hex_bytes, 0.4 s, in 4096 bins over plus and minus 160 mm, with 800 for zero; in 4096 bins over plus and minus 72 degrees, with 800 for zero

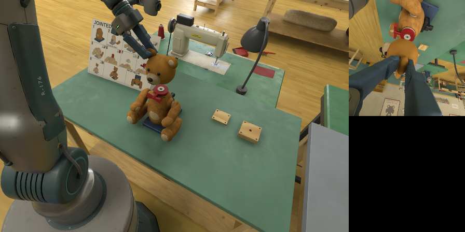R -58 346 601, 62 72 -32, 47 -2 88, 20. Base. Camera 1551, 5 75 66, 100 -6 0

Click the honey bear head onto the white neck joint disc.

8417FD8517F78017F5FFA800800800
